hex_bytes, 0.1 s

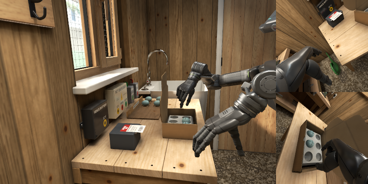R 238 297 989, -21 97 9, -67 -8 -74, 32, tips 15 14 124, 15 79 126, 7 44 73, -10 39 63, -22 40 57. L 217 291 495, 0 100 0, 97 0 -24, 96, tips 15 12 123, 21 -106 124, 4 -106 125, -13 -107 122, -28 -104 102. Base. Camera 1209, -1 21 98, 100 5 0

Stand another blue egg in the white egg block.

74177A816865889A28AA28008008008008008008008008008007FD80F800800800800800800800800800000800800800800800800800800800800800800800800800800800800
